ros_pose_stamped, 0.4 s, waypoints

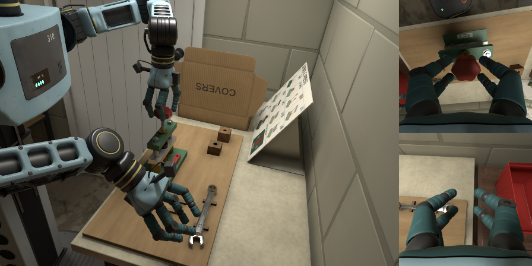R 533 -288 993, 76 -9 -65, -11 -99 0, 29, tips 19 -22 131, 19 23 131, -19 23 131, -19 -23 131. L 417 44 1066, 0 0 -100, 32 95 0, 45, tips 18 31 131, 19 -31 130, -19 -31 131, -19 32 131. Base. Camera 563 -669 1443, -4 85 -52, 99 9 7
right_pose: {position: {x: 0.5331, y: -0.2877, z: 0.9926}, orientation: {x: 0.906, y: -0.050, z: 0.420, w: 0.024}}
right_gripper: {position: 0.0289}
right_thumb: {thumb_x: 0.0188, thumb_y: -0.0225, thumb_z: 0.1308}
right_index: {index_x: 0.0186, index_y: 0.0226, index_z: 0.1312}
right_middle: {middle_x: -0.0186, middle_y: 0.0227, middle_z: 0.1306}
right_ring: {ring_x: -0.0186, ring_y: -0.0225, ring_z: 0.1310}
left_pose: {position: {x: 0.4172, y: 0.0441, z: 1.0658}, orientation: {x: 0.161, y: 0.987, z: 0.000, w: 0.002}}
left_gripper: {position: 0.0453}
left_thumb: {thumb_x: 0.0184, thumb_y: 0.0309, thumb_z: 0.1306}
left_index: {index_x: 0.0186, index_y: -0.0306, index_z: 0.1304}
left_middle: {middle_x: -0.0186, middle_y: -0.0311, middle_z: 0.1308}
left_ring: {ring_x: -0.0186, ring_y: 0.0316, ring_z: 0.1308}
base: {forward: 0.0000, left: 0.0000, turn_left: 0.000}

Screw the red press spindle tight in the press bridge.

right_pose: {position: {x: 0.5332, y: -0.2874, z: 0.9926}, orientation: {x: 0.906, y: -0.050, z: 0.419, w: 0.025}}
right_gripper: {position: 0.0290}
right_index: {index_x: 0.0186, index_y: 0.0228, index_z: 0.1312}
right_middle: {middle_x: -0.0186, middle_y: 0.0222, middle_z: 0.1306}
right_ring: {ring_x: -0.0186, ring_y: -0.0229, ring_z: 0.1310}
left_pose: {position: {x: 0.4175, y: 0.0447, z: 1.0654}, orientation: {x: 0.165, y: 0.986, z: 0.000, w: 0.001}}
left_gripper: {position: 0.0277}
left_thumb: {thumb_x: 0.0184, thumb_y: 0.0199, thumb_z: 0.1306}
left_index: {index_x: 0.0186, index_y: -0.0196, index_z: 0.1304}
left_middle: {middle_x: -0.0186, middle_y: -0.0191, middle_z: 0.1308}
left_ring: {ring_x: -0.0186, ring_y: 0.0196, ring_z: 0.1308}
